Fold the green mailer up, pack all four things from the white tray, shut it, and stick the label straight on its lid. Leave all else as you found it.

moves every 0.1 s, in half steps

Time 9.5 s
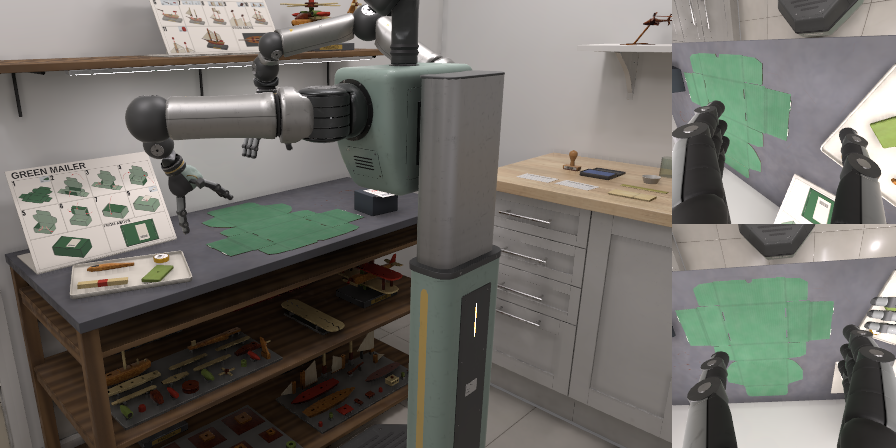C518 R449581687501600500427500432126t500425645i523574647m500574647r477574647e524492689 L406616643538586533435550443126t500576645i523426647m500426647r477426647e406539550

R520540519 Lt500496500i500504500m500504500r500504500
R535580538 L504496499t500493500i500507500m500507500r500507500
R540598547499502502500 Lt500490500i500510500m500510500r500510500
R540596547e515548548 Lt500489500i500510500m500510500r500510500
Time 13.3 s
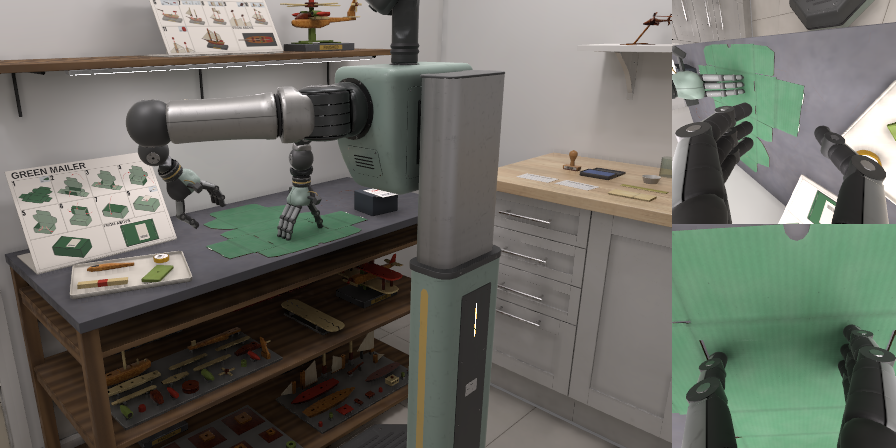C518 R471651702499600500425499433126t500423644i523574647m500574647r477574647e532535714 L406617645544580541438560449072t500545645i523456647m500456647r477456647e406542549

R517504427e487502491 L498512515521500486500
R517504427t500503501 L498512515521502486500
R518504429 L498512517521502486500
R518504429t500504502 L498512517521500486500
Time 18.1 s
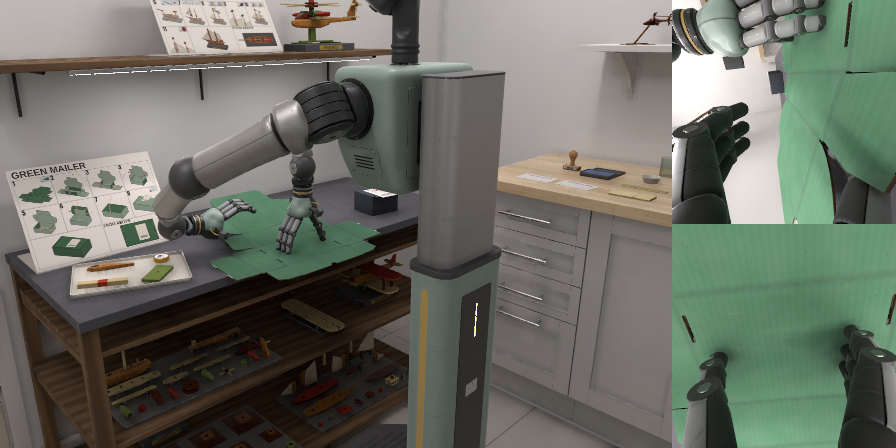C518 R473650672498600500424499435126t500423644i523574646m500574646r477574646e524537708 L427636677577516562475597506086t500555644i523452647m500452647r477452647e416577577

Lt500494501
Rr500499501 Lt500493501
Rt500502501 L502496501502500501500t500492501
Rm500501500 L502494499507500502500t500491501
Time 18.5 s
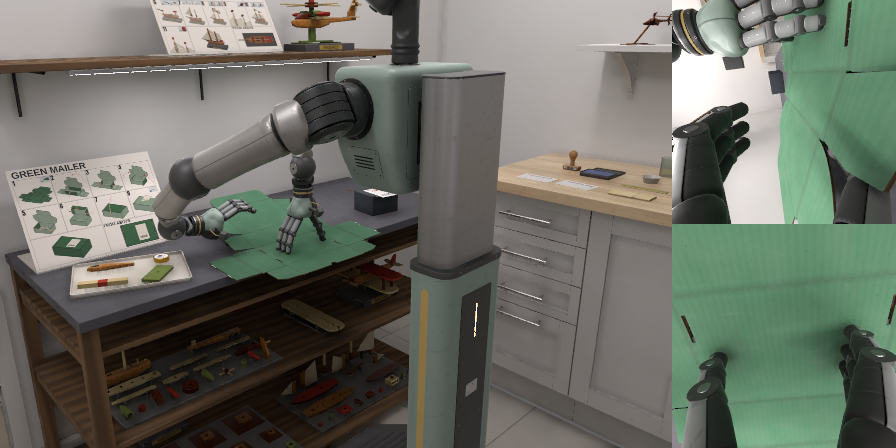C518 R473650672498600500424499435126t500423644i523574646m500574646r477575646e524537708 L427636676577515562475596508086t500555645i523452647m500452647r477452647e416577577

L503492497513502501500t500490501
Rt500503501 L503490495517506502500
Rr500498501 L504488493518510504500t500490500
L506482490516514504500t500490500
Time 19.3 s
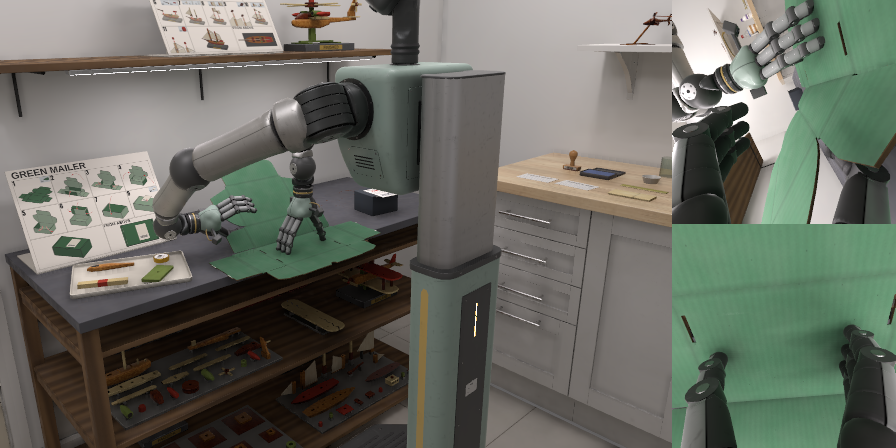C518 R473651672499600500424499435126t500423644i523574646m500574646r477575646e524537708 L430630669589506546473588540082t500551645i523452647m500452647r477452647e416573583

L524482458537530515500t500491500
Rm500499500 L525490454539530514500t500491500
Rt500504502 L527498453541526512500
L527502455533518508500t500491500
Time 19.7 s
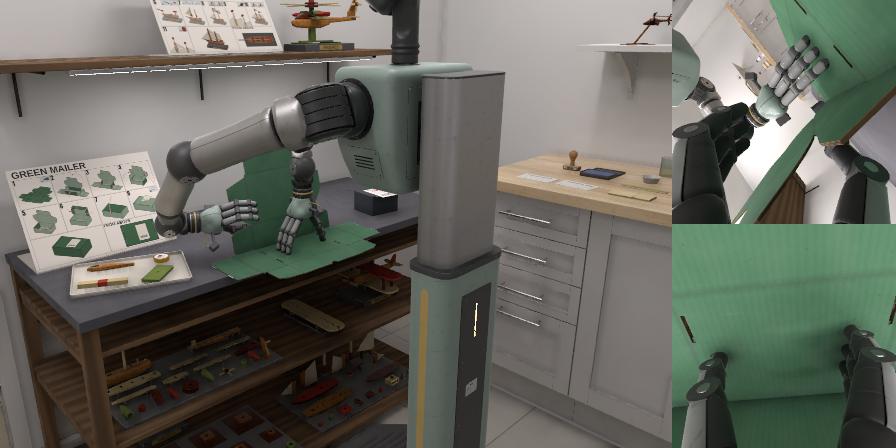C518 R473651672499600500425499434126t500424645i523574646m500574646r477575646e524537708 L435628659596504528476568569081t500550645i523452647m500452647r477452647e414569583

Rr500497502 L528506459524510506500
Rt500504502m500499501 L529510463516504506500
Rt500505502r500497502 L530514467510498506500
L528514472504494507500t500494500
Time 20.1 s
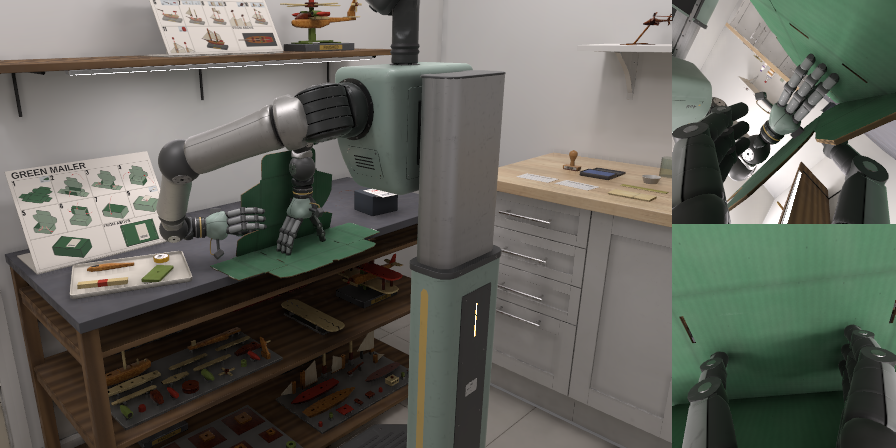C518 R474651672499600500425499434126t500424645i523575646m500575646r477575647e524537708 L441630652596505528474557578079t500548645i523452647m500452647r477452647e412567576

Ri500499501r500496501 L525514479500494506500t500495500
L514506492497490505500
L502498508494486502500
Rr500496501 L492492523489484497500t500496500
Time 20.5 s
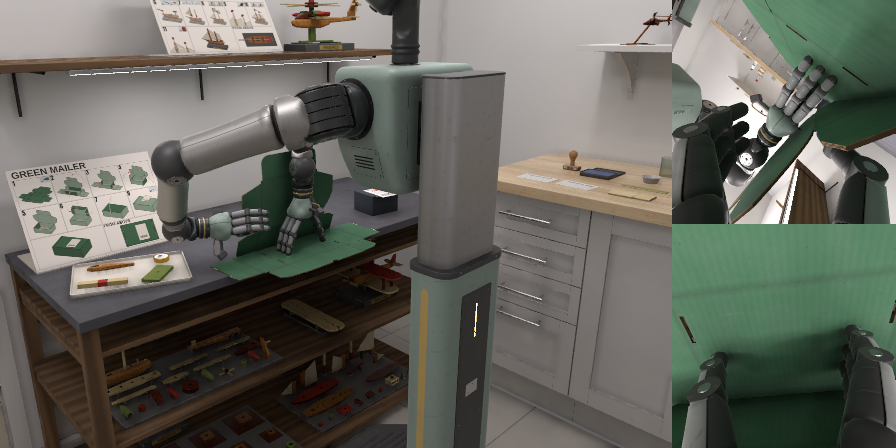C518 R474651672499600500425499434126t500424645i523575647m500575647r477574647e524537708 L442630652593509535466557575079t500548645i523452647m500452647r477452647e410566569

Rm500498501 L484488533484482494500
L479488543478480494500t500498501
Ri500498500 L472492549473480491500
L472498549468480488500t500500501
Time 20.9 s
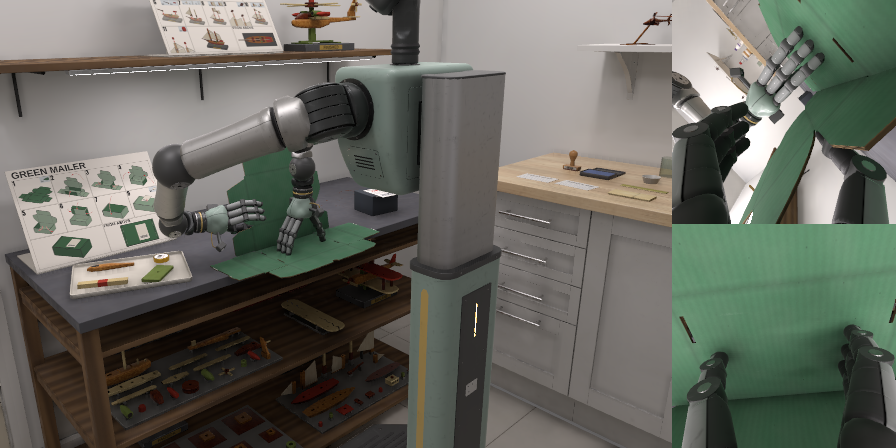C518 R474651672499600500425499434126t500424645i523574646m500574647r477574647e524538708 L436628662588510546461570559078t500547645i523452647m500452647r477452647e411568568

L476504550465478487500t500501500
Ri500498501 L479508543466478489500
L480514532467482492500i500501500m500501500r500501500
Rr500497501 L471516514471486500500t500501500i500504500m500504500r500504500
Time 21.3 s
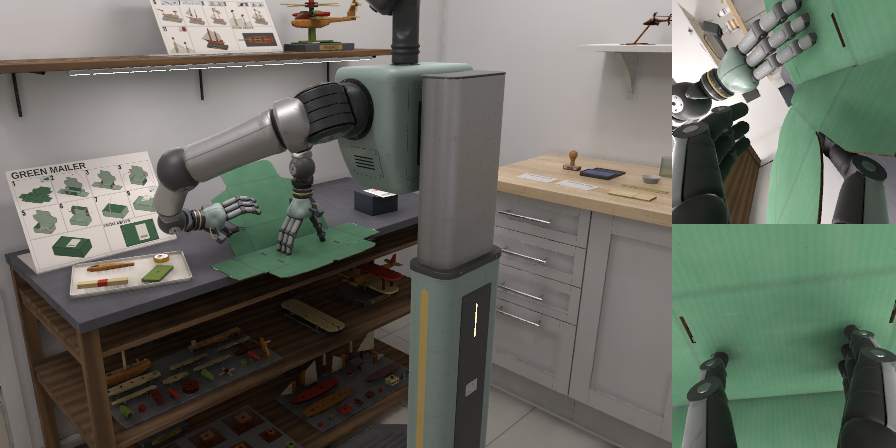C518 R474651672499600500425499434126t500424645i523574646m500574647r477574647e524538708 L431631670582517555460585534079t500548645i523452647m500452647r477452647e412571571

L455518496473488507500i500508500m500508500r500507500
Rm500497500 L437524474473490514500t500501500i500510500m500510500r500510500
Rt500505502 L426528456472492518500i500511500m500511500r500512500
L446518463481496515500i500507500m500507500r500507500
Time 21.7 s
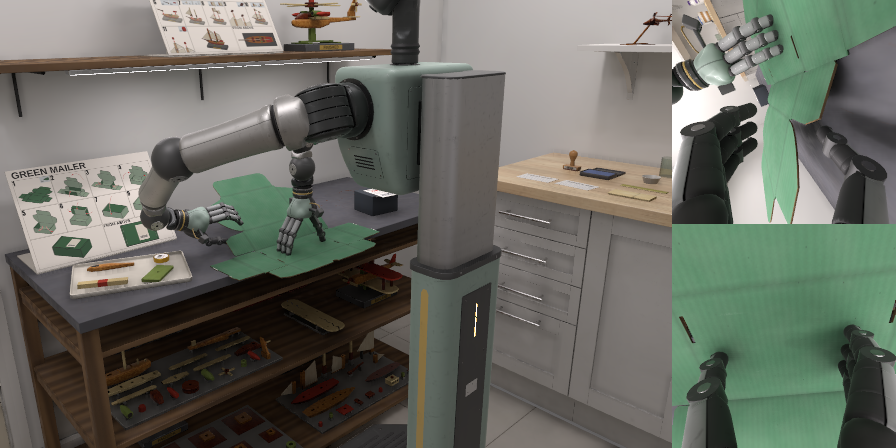C518 R474651672499600500425499434126t500424645i523574646m500574646r477574647e524538708 L416636663575536556450585513069t500549645i523462647m500462647r477463647e410564570

Rt500506503 L479506483t500490500i500503500m500503500r500503500
Rm500498501 Lt500498500i500501500m500501500r500501500
Lt500496499i500504500m500504500r500504500
Rr500498501 Lt500496499i500505500m500505500r500505500
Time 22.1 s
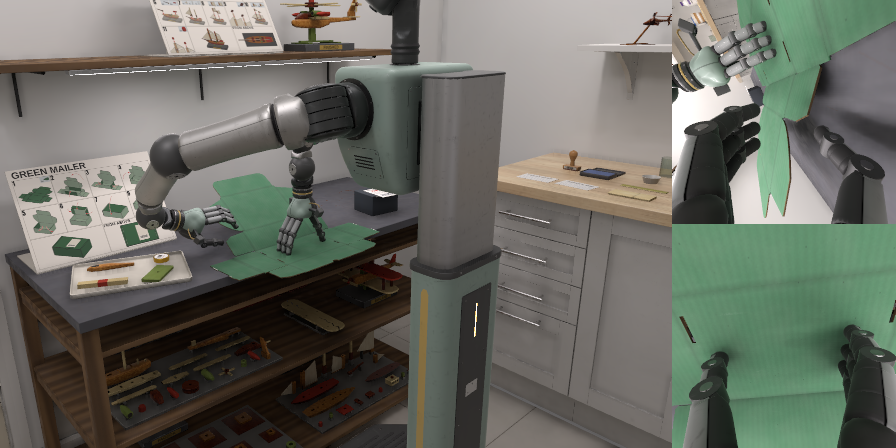C518 R474651672500600500425500434126t500424645i523574646m500574646r477574647e523538708 L415637662574538555448585512061t500544645i523466647m500466647r477466647e409563570

L502498501498500501500t500492500
Ri500497501 Lt500489500
Rm500498501 Lt500491499i500505499m500505499r500505499
Rm500498502 Lt500482496i500510498m500510498r500510498
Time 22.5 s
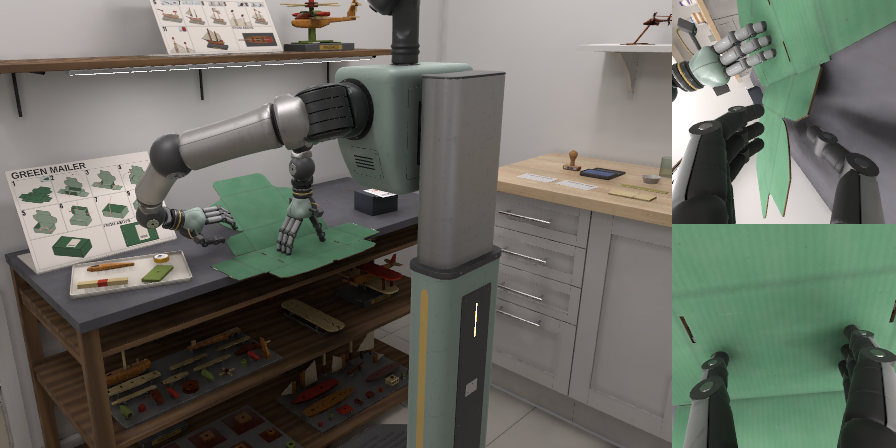C518 R474651672500600500425500434126t500424645i523574646m500574646r477574647e523537708 L415637662574538555448585512047t500535645i523470646m500470646r477470646e409562570

Rt500506502 L512510499494496508500t500499500i500499500m500499500r500499500
L532530497477486523500t500500501i500497501m500497501r500497501
L547536491467482532500
L548524485472486528500
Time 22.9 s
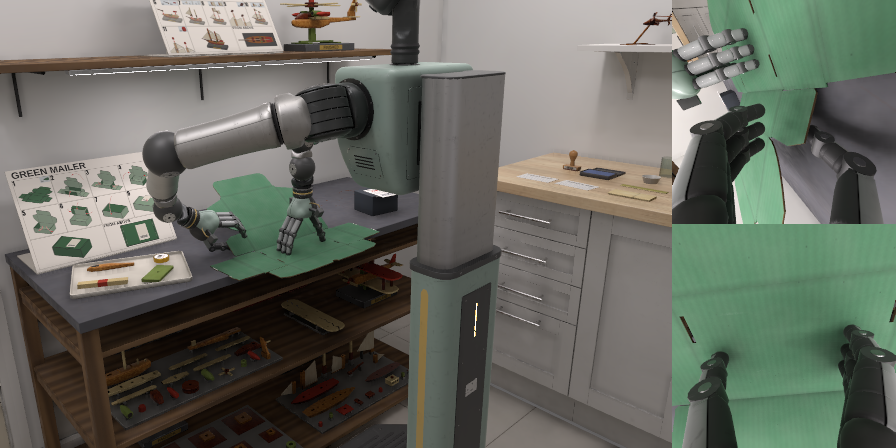C518 R474651672499600500425499434126t500425645i523574646m500574647r477574647e524537708 L422643661561559553435575493045t500532645i523470647m500470647r477470647e408560563

Ri500497502 L542504480486490518500i500499500m500499500r500499500e494480462
L539478475499496511500
L537460475505500505500
Rm500497500 L536456480507498504500
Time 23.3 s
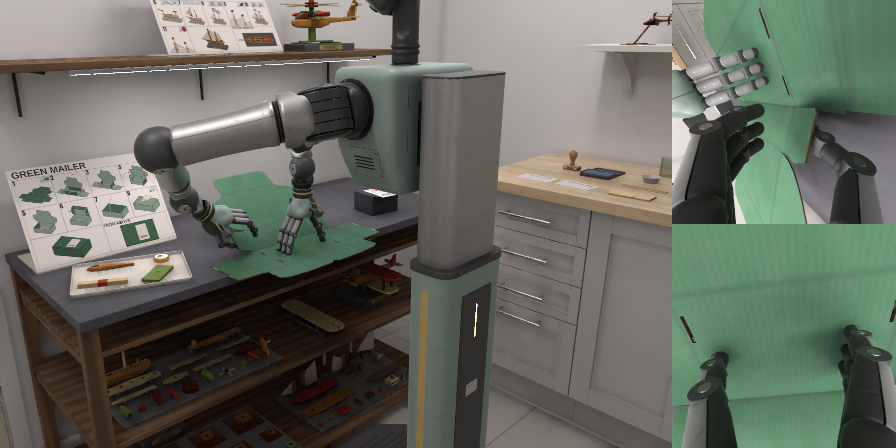C518 R474651672499600500425499434126t500425645i523574647m500574647r477574647e524538708 L430639656555564554429570490047t500534645i523469647m500469647r477469647e407556552

Rt500505502i500497501 L539460489510496506500
L542470503509492504500t500499499
L541480514507490502500i500504500m500504500r500504500
L536490525505492503500i500505500m500505500r500505500
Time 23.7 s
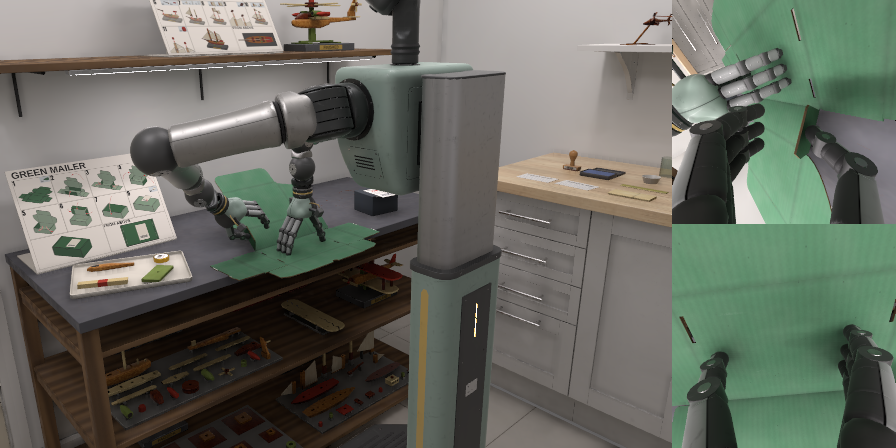C518 R474651672499600500425499434126t500424645i523574647m500574646r477574647e524538708 L438633657549562561428568489046t500534645i523470647m500470647r477470647e408555544

L529496531504492501500t500499500i500505500m500505500r500505500
Rm500498501 L526502536502492499500t500497500i500501500m500501500r500501500
L524506541500492500500t500495499i500501499m500501499r500501499
L518512543498490501500t500493499i500502499m500502499r500502499
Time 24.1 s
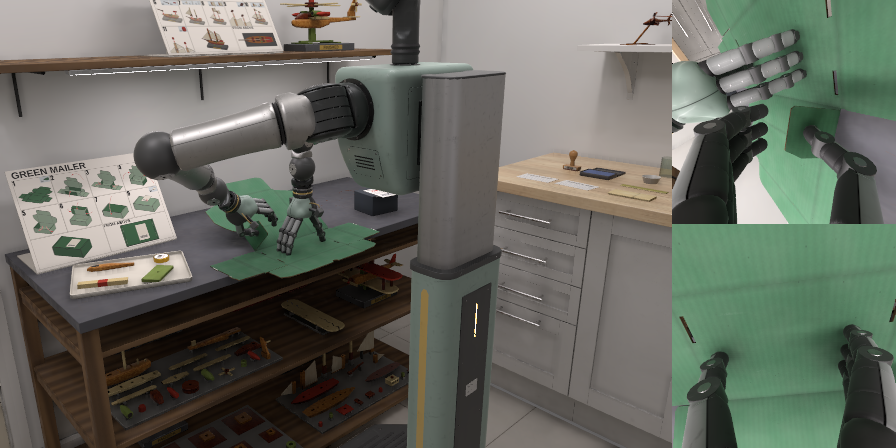C518 R474651672499600500425499434126t500424645i523574647m500574646r477574647e524538708 L443634666545562565428568485040t500532644i523474646m500474646r477474646e408558549

Ri500497500 L514520542498490499500t500493499i500503499m500503499r500503499
L509526539497492497500t500493499i500503500m500503500r500503500
L503530534497492497500t500494499i500503500m500503500r500503500
Ri500497501 L501530525495492497500t500494499i500504500m500504500r500504500e503514532
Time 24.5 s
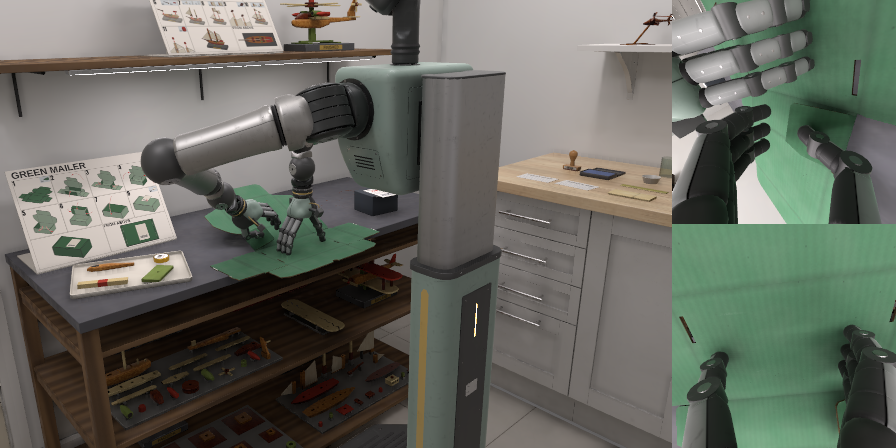C518 R474651672499600500425500434126t500424645i523574646m500574646r477574647e524538708 L444640673542562566431569479030t500524643i523477646m500477646r477477646e409562556

L501516510498496499500t500494499i500504499m500504499r500504499e501504518
Rr500498501 L505490486505502503500t500503502i500498501m500498501r500498501
Rt500506502 L505468465510506508500t500506503
Ri500497502 L501456452511510509500t500507503
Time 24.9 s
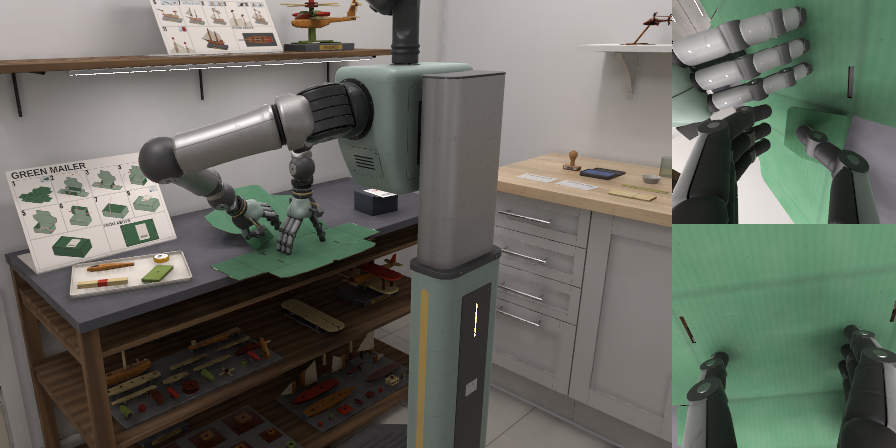C518 R474651672499600500425500434126t500424645i523574646m500574646r477574647e523538708 L444637669541561568428568483030t500525645i523477647m500477647r477477647e408561553

Rm500498502 L485454452506512507500t500508502i500496500m500496500r500496500
L463460456498514499500t500508500i500494500m500494500r500494500
L449470466492514494500i500493500m500493500r500493500
L450484476489514491500t500504499
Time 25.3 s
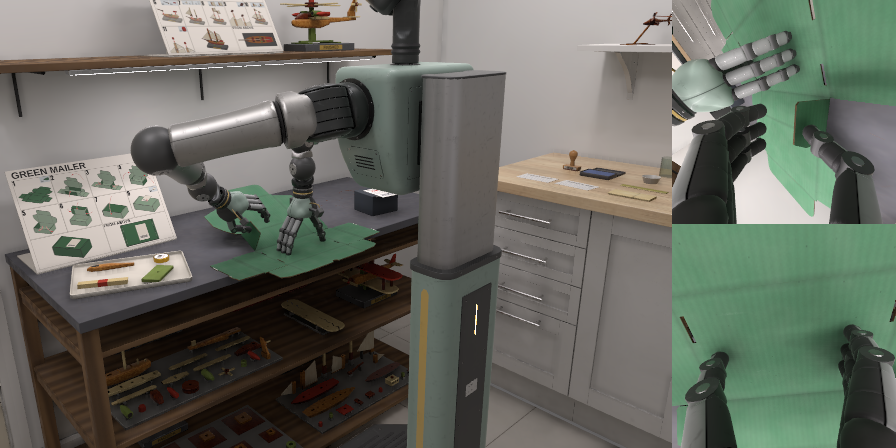C518 R474651672499600500425499434126t500425645i523574647m500574647r477574647e524538708 L436629660549562562428568489044t500532645i523471647m500471647r477471647e408555545

L458500489494516487500t500500499i500499500m500499500r500499500
Rm500498500 L461516502504516482500t500502500i500497500m500497500r500497500
L459530511510516475500t500505500i500494500m500494500r500494500
Rt500505503 L460538519516518469500t500509500i500490500m500490500r500490500
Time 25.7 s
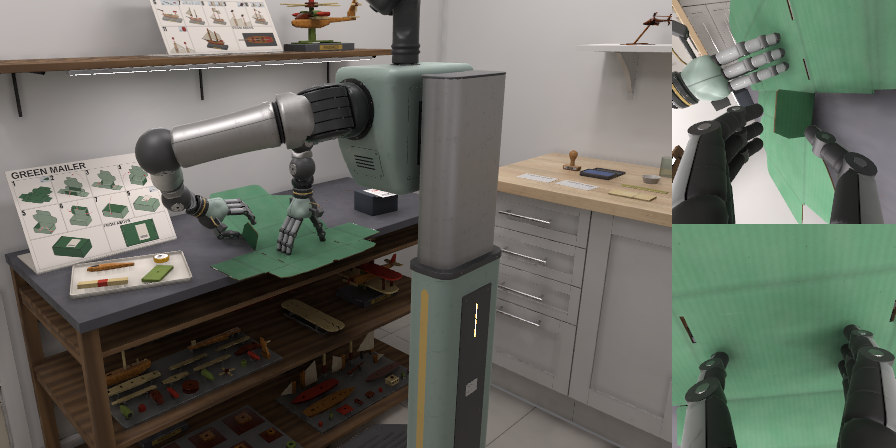C518 R474651672499600500425499434126t500424645i523574647m500574647r477574647e524538708 L427633660565550557439580500050t500535645i523467647m500467647r477467647e407557553

L466538520519516470500t500512500i500488500m500488500r500489500
L473532516520514474500t500513500i500488500m500488500r500488500
L488520516517512479500t500513500i500488500m500488500r500488500
Rt500506502 L510510520511508487500t500510500r500491500
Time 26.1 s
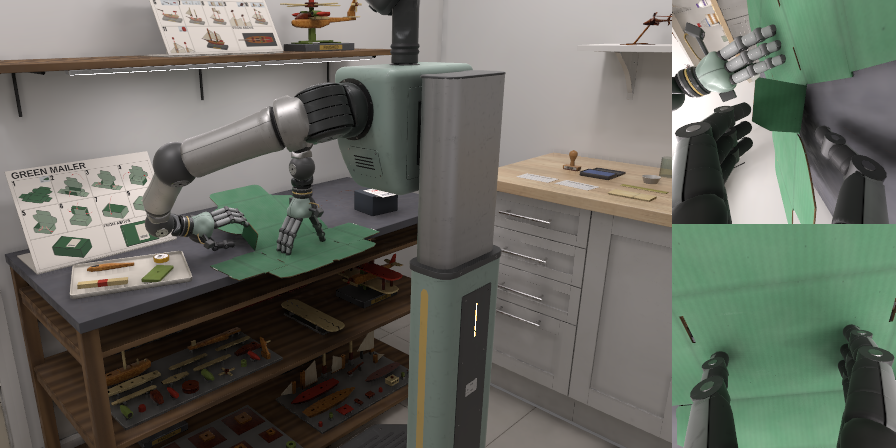C518 R473651672499600500425500434126t500424645i523574647m500574647r477574647e524537708 L422639664579529555456588517078t500548645i523453647m500453647r477453647e411567570

L529502529508504492500
L546498539507502494500
Ri500497501 L547494537508502498500
L534486518511502501500
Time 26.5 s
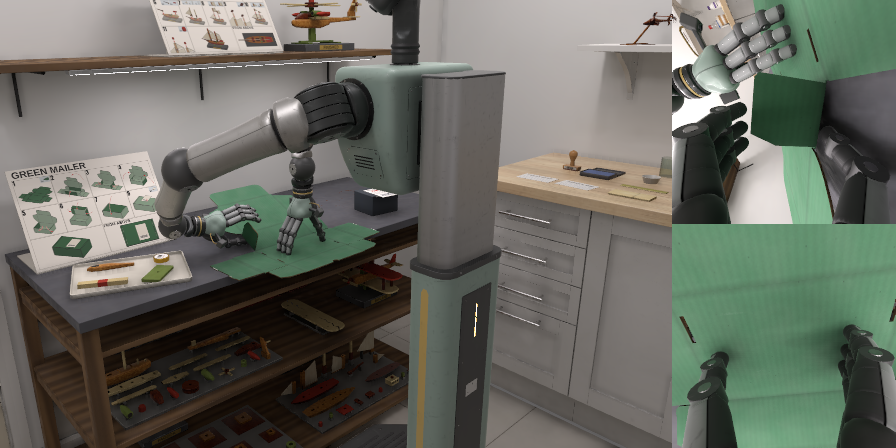C518 R474651672499600500425499434126t500424645i523574647m500574647r477574647e524538708 L431638671581523554459588524085t500552645i523450647m500450647r477450647e413572575

L526474495516500506500
L526460474524500512500
L531458462531500516500
Rr500499500 L533470460536500519500
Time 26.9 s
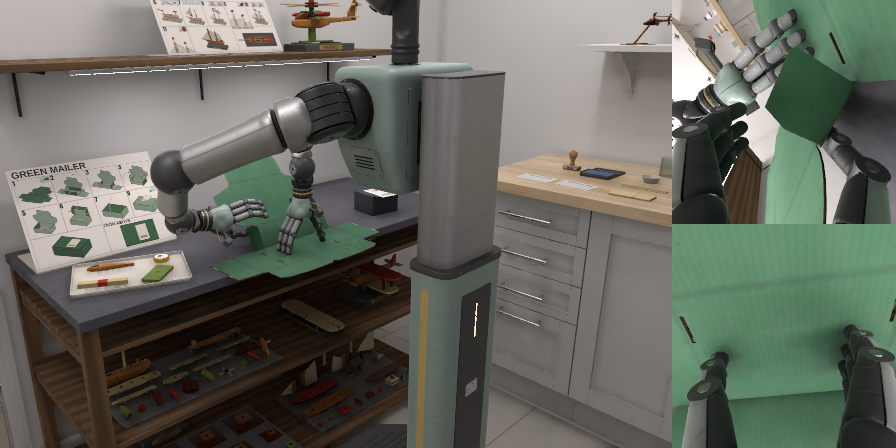C518 R474651672499600500425499434126t500424645i523574647m500574647r477574647e524538708 L437631666579520558451577540087t500554645i523450647m500450647r477450647e411570562

L527484470531500516500t500498500
L513494486514500506500
L495500505495500495500t500497500
L482506524476500488500t500497500
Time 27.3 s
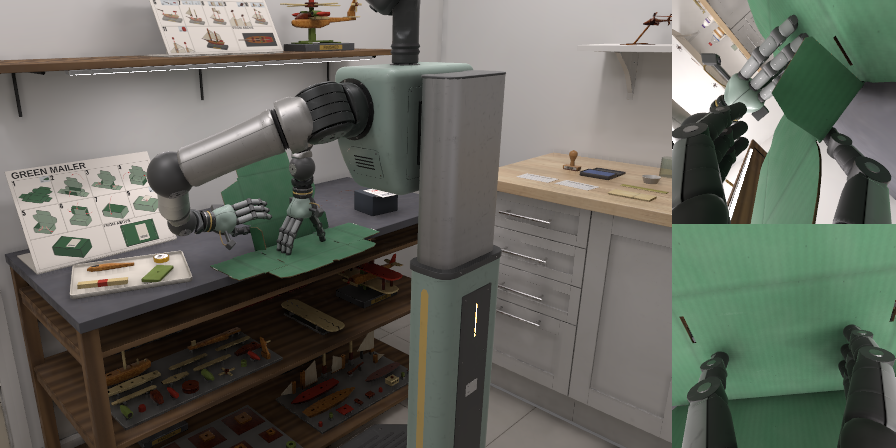C518 R474651672499600500425499434126t500424645i523574647m500574647r477574646e524538708 L438630664578518560449574544086t500553645i523450647m500450647r477450647e411570556

L470510527467498486500
Ri500497501 L464510512470496489500t500498500
L458508491476496496500
L447508471478494504500
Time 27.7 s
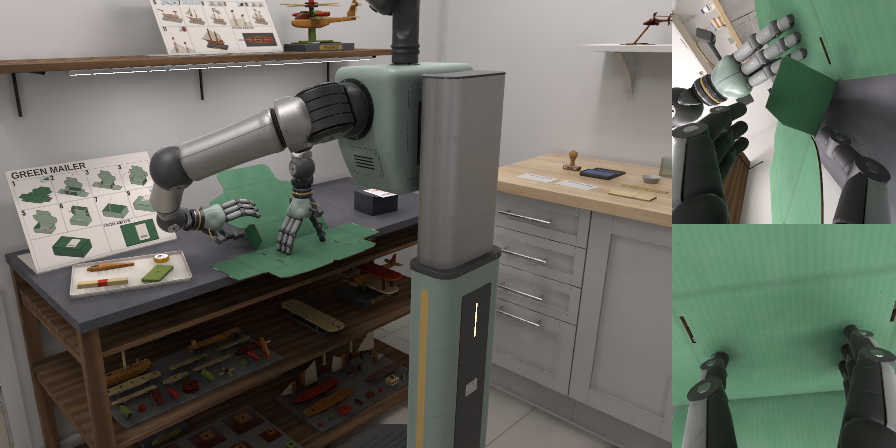C518 R474651672500600500425500434126t500424645i523574647m500574647r477574646e524538708 L429632665578526557453584526084t500552645i523450647m500450647r477450647e410568563

Rr500498501 L452506469483494507500t500501500
L477502484
L497500497
hold
hold
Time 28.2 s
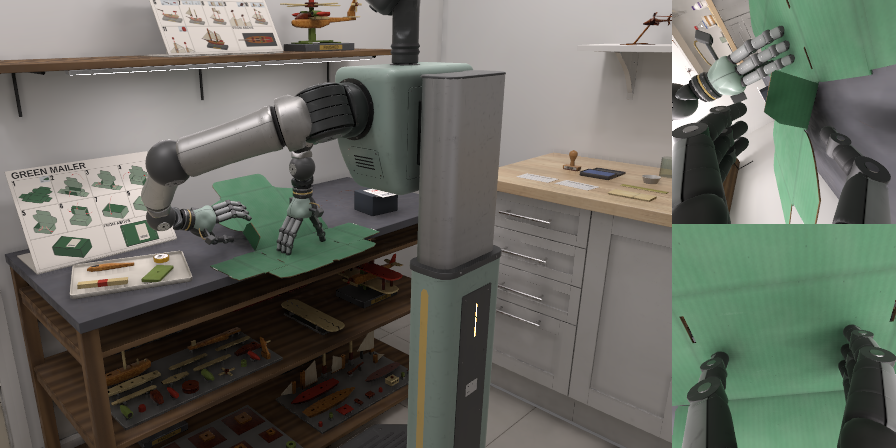C518 R474651672499600500425500434126t500424645i523574647m500574647r477574647e524538708 L424633661576531557451584521085t500552645i523450647m500450647r477450647e409565562

Rt500505502 L511494464482484501500t500497500i500503500m500503500r500503500e497480435
L521492426466470503500t500493500i500506500m500506500r500506500
L529490407461466502500t500490500i500509500m500509500r500509500
L536492411463468502500t500489500i500511500m500511500r500511500
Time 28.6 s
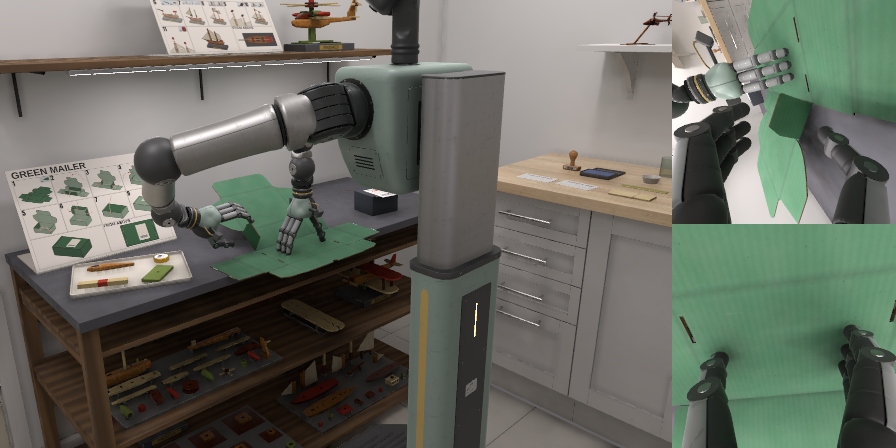C518 R474651672499600500425500434126t500424645i523574647m500574647r477574647e524538708 L427633648565544562448585494075t500548645i523455647m500455647r477455647e410559541

L543494422465470499500i500512500m500512500r500512500
L550500426466474499500t500494500i500512500m500512500r500512500
L561510419464476497500t500494500i500512500m500512500r500512500
L570522415464476495500t500492500i500511500m500511500r500511500
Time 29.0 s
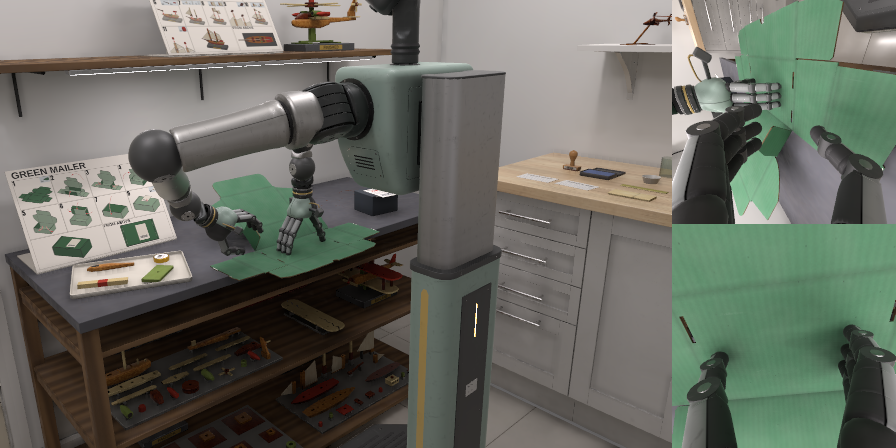C518 R474651672499600500425499434126t500424645i523574647m500574647r477574647e524538708 L437634631552560561453579461054t500540645i523468647m500468647r477468647e415552521

L573534418465478495500t500490500i500505500m500505500r500505500
L564544429469482494500i500501500m500501500r500501500
L542546455481486493500t500493499i500505499m500505499r500505499
L524546481494488493500t500499500i500502500m500502500r500502500
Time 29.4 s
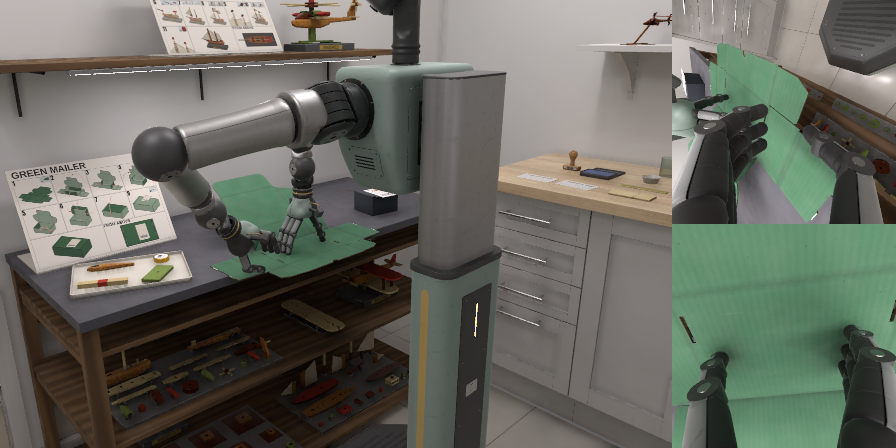C518 R474651672499600500425499434126t500424645i523574647m500574647r477574647e524538708 L450643616546570554464571439040t500531645i523474647m500474647r477473647e419551513

L512544499506488492500t500497500
L513538509514490490500t500496500i500501500m500501500r500501500
L524522518t500487497i500506498m500506498r500506498e493518519
L533502528504498499500t500498500i500500499m500500499r500500499
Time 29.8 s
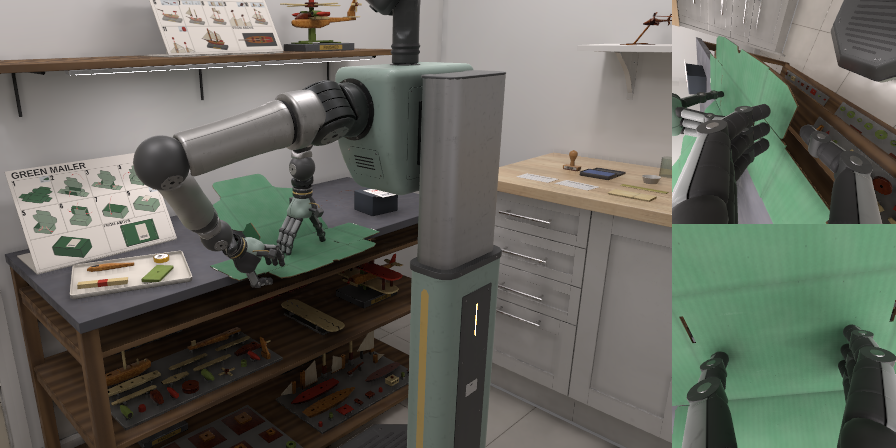C518 R474651672499600500425500434126t500424645i523574647m500574647r477574647e524538708 L454651617546564561473576441032t500526644i523477646m500477646r477477646e419555515

L529488531i500499500m500499500r500499500
Rr500499501 L526476526498500501500
L515458523494500500500t500502501
L510444520492502500500
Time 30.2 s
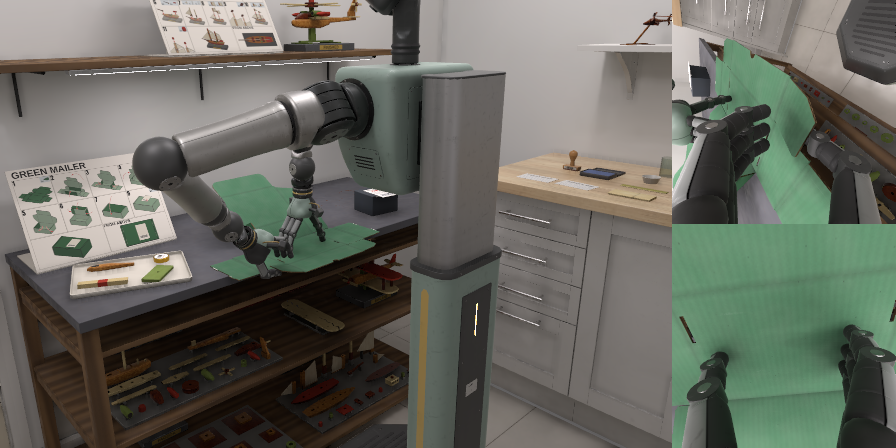C518 R474651672499600500425499434126t500424645i523574647m500574647r477574647e524538708 L459646623546565560473575439033t500527645i523476646m500476646r477476646e417555518

L514446521494504500500
L521456523497508497500
L528470526499510496500
L533480528499510498500t500498499
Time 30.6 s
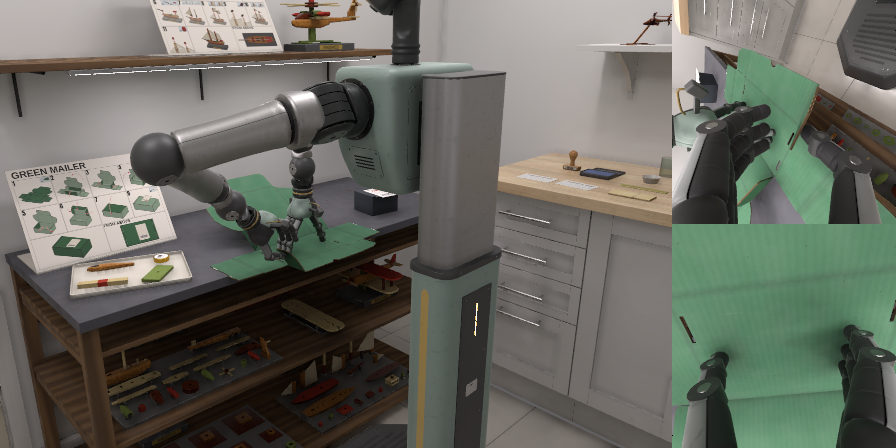C518 R474651672499600500425499434126t500424645i523574647m500574647r477574647e524538708 L463636628550566556471574439035t500528645i523476646m500476646r477476646e416554521

Rm500498501r500498500 L537488529498510501500t500497499
Rt500506503i500498501 L539494529498510499500
L539504529499508498500
L536516527499508498500t500497500
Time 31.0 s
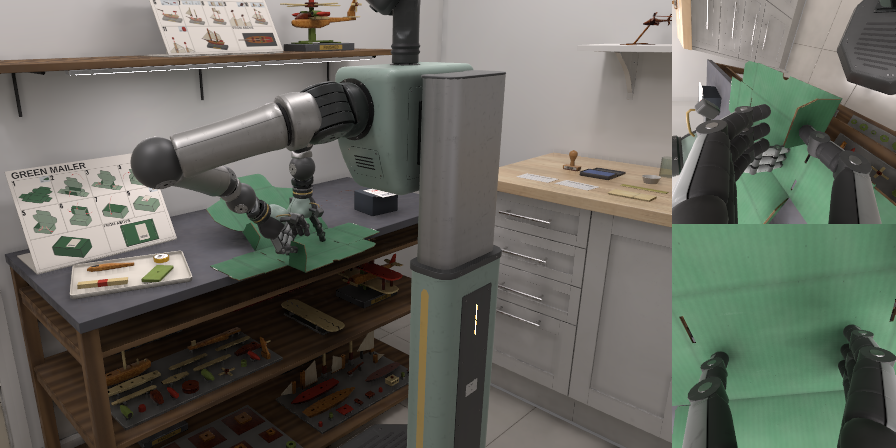C518 R474651672499600500425500434126t500424645i523574647m500574647r477574646e524538708 L470635634554566551468573440033t500527645i523476646m500476646r477476646e413558530

Rt500506502 L532526525498510499500e489522551
L525532522498510499500e490520548
L517534518499508498500
L512534513499506498500t500501500
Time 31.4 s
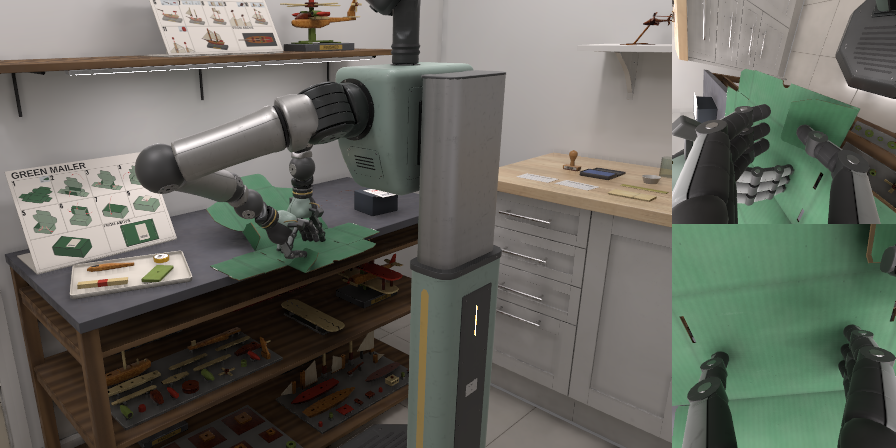C518 R474651672499600500425500434126t500425645i523574647m500574647r477574646e524538708 L476642639559566547464573442030t500524645i523476646m500476646r477476646e411563540

Ri500497501
L502498499
L494470485501494502500t500502500
L484450473501490504500
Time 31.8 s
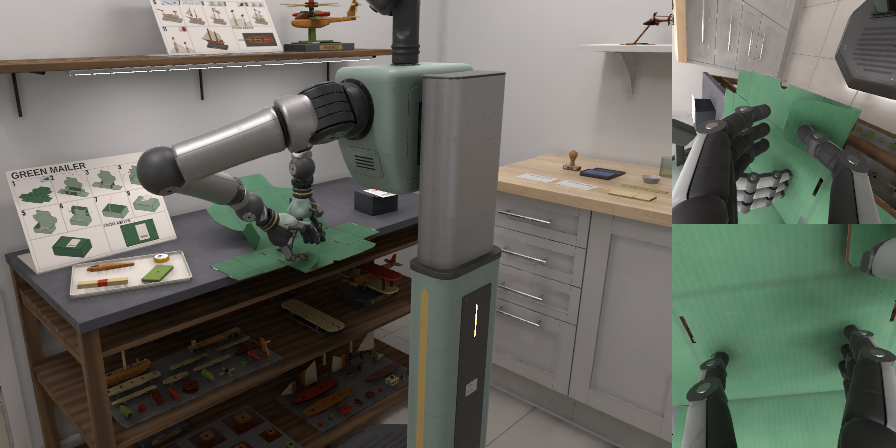C518 R474651672500600500425499434126t500424645i523574646m500574647r477574646e524538708 L476642638559566547465573442031t500525645i523476646m500476646r477476646e411563539

L479458462503488503500t500502500
L475474455502488501500
Rm500497500 L470488444502486501500
L467494441503488503500
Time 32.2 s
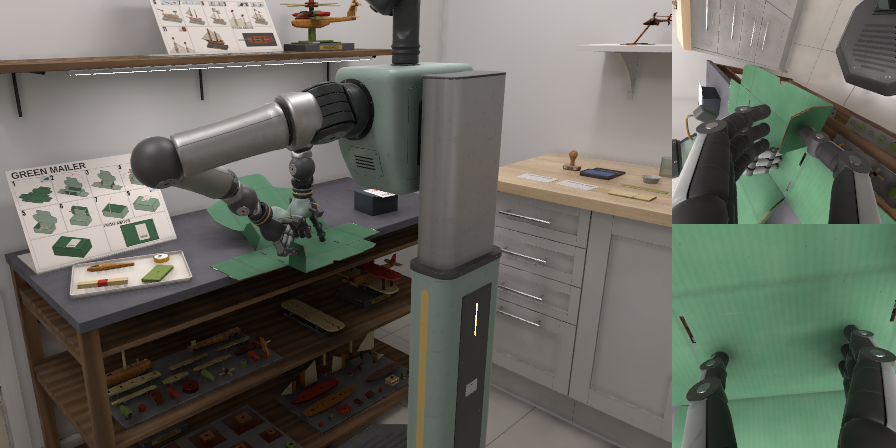C518 R474651672499600500425499434126t500424645i523574646m500574647r477574646e524538708 L470635628552566554469573440033t500526645i523476646m500476646r477476646e415556523

L479498460501492504500
hold
Rm500498501r500499501 L501500502500500500500
hold
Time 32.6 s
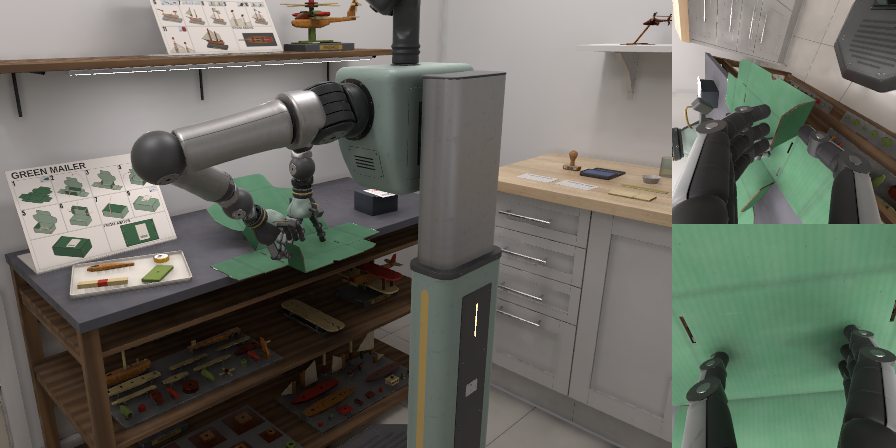C518 R474651672500600500425500434126t500424645i523574646m500573646r477574646e524538708 L467635623549567556470573439033t500526645i523476646m500476646r477476646e417553517

hold
Ri500497502m500498502r500498501
hold
hold
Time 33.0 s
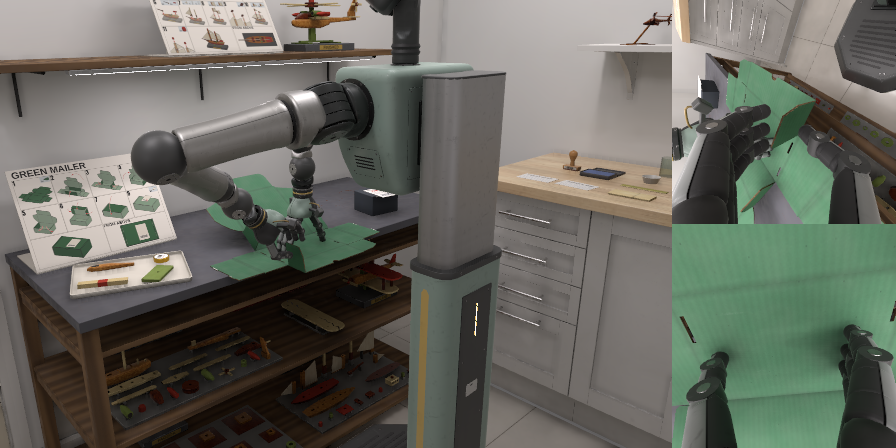C518 R474651672499600500425499434126t500425645i523574647m500574647r477574647e524538708 L467635623550566556470574439033t500526645i523476646m500476646r477476646e417553517

Rt500505503 L500502500
hold
Ri500497501
Rt500505502m500499500
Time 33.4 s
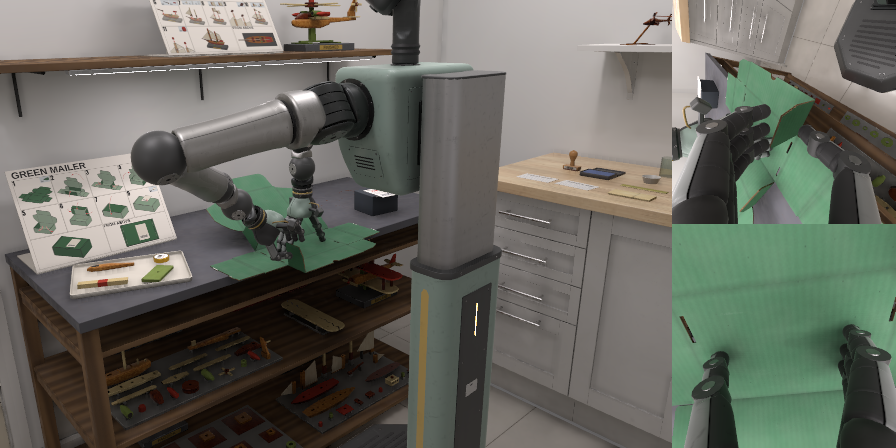C518 R473651672499600500425499434126t500424646i523574647m500573647r477574647e524538708 L466635623550566556470574439033t500526645i523476646m500476646r477476646e417553517

Ri500497500
R502502501t500505500i500496500m500497500r500496500 L500484500
R501484504t500507500i500493500m500493500r500493500 L497460497
R504464507t500510500i500491500m500490500r500490500 L495448497499502502500t500504500i500495500m500495500r500495500
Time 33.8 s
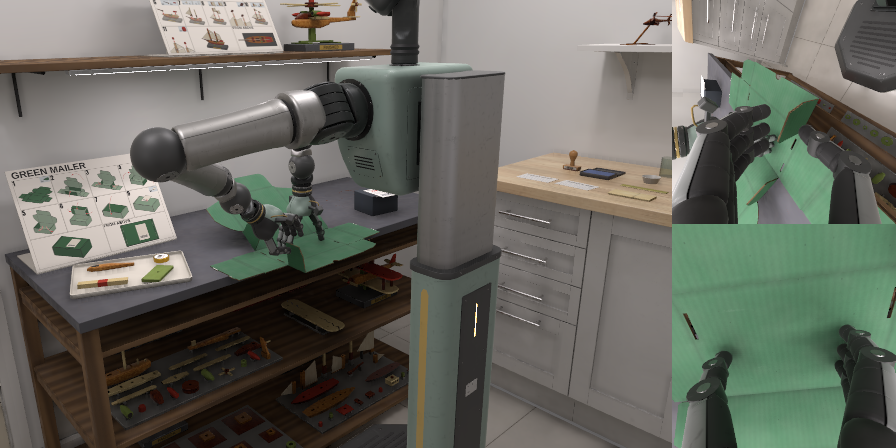C518 R473649673499600500425499434121t500430646i523568647m500568647r477568647e524537708 L465630622550567556470573439033t500526645i523476646m500476646r477476646e418551515

R512446507499500502500t500510499i500490499m500490499r500490499e520460513 L496456501498504507500t500506500i500493500m500493500r500493500
R535434515497498505500t500509499i500490499m500490499r500490499 L496468516490512517500
R567426532494496508500t500507499i500490499m500490499r500490499 L489474536480522532500t500504500
R585432547490496509500t500506500i500490500m500489500r500490500 L482480557472528543500e438502654
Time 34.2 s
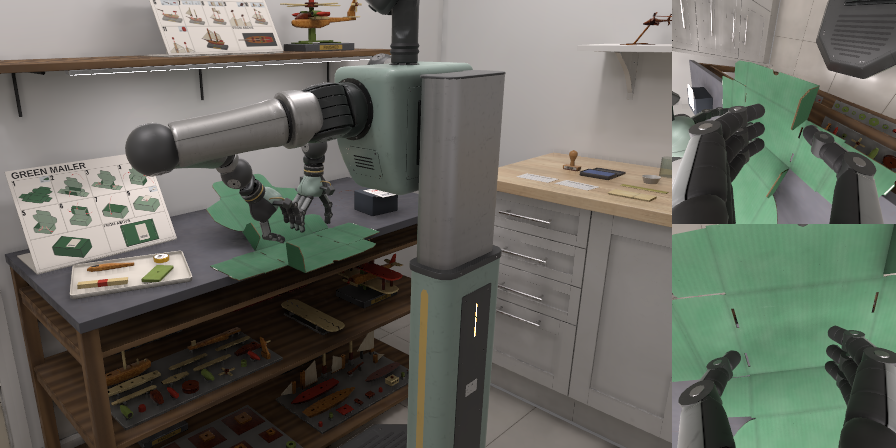C518 R483634677495600497426494433098t500440645i523556646m500556646r477556646e536527715 L463624627543580543451560437045t500532645i523470646m500470646r477469646e414550523

R588444555487496512500t500506499i500489500m500489500r500489500 L479484568468526548500
R575458554486494516500t500507499i500488500m500488500r500488500e646482541 L485492575468520548500
R558472553487490520500t500508499i500488500m500488500r500488500 L498502583470510541500e492468722
R545480552486488525500t500509500i500488500m500488500r500488500 L508514589470502535500e519454723
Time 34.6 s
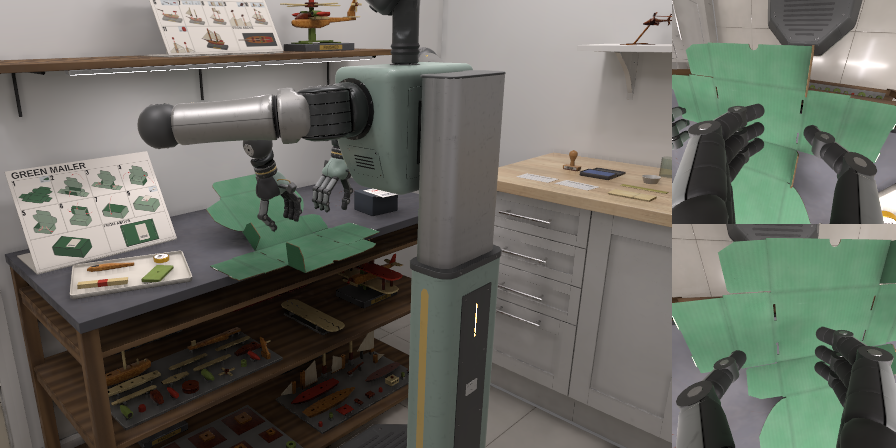C518 R497625689482597485432477430078t500447645i523543646m500542646r477543646e568523725 L459623644518597517430525434046t500532645i523469646m500469646r477469646e406545566

R534486557483486529500t500509500i500488500m500488500r500488500 L519528594473500530500e547462711
R526490564483484536500t500510500i500494500m500495500r500494500 L527536592476500525500e566464683
R518492572481482545500t500510500i500495500m500495500r500495500 L521542569484500519500e565470633
R513496571480480547500t500510500i500496500m500496500r500496500 L512548536493500512500e546486577
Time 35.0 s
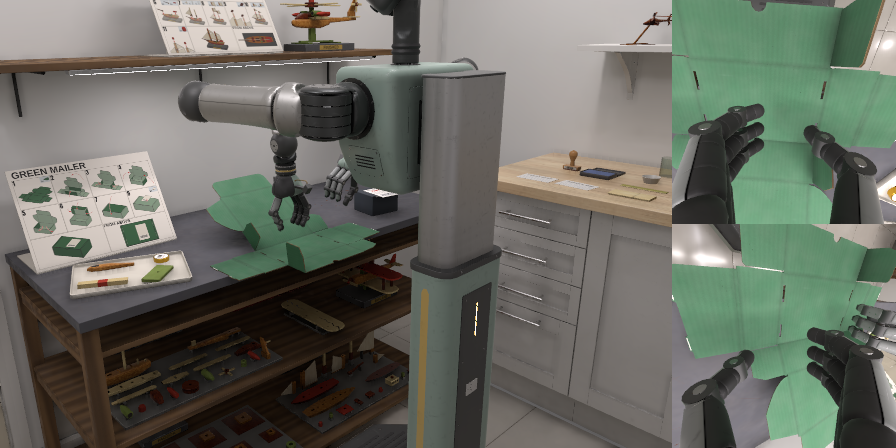C518 R502624704457584468452449429060t500457645i523534646m500534647r477534647e599530724 L463632661502600501427502431046t500532645i523469646m500469646r477469646e418537604

R505494555486484539500t500510500 L505552511e524508535
R498498532490490525500t500505500i500497500r500497500 L499554498500500500500
R495500514495494512500t500515497i500491498m500491498r500491498 L497552497
R497500505499498504500t500502500i500499500m500499500r500499500 L499550498
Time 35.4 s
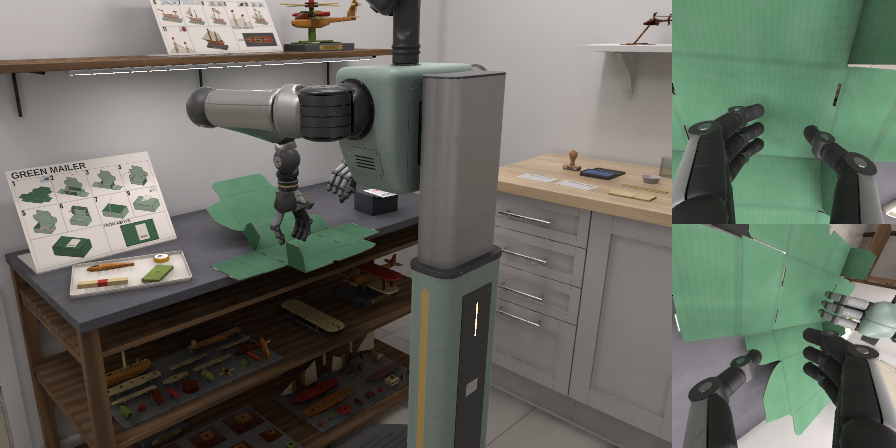C518 R501623711446574459467437429043t500467644i523528646m500528646r477528646e607535722 L463644662501600501427501431046t500532645i523469646m500469646r477469646e421541609

L502540499
R503498497t500498501i500504501m500504501r500504501 L503530497
L501522496
L499518496
